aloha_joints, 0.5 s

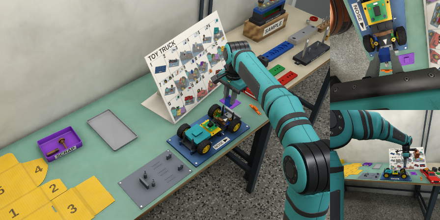R joints 18 9 91 0 80 60, 714 -212 146, 0 1 -100, 98 21 0, 25. Camera -89 504 1098, 64 -33 -70, -47 -88 -1
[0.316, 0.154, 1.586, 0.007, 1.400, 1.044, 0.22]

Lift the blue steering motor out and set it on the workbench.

[0.425, 0.250, 1.577, 0.003, 1.311, 0.935, 0.12]
